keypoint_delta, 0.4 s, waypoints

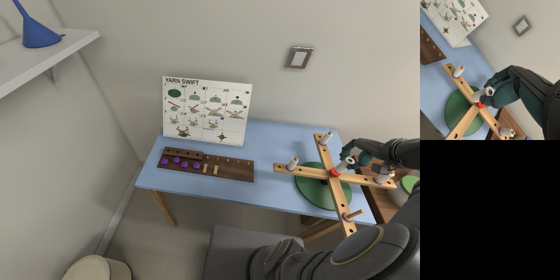R 401 419 272, -1 100 0, 0 0 100, 16, tips 13 25 104, 18 53 105, 3 55 105. Base. Camera 682, 0 76 65, 100 0 0

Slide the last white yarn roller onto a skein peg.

R542496409498499514505500484t501509498i499494498m500497499 B500500500
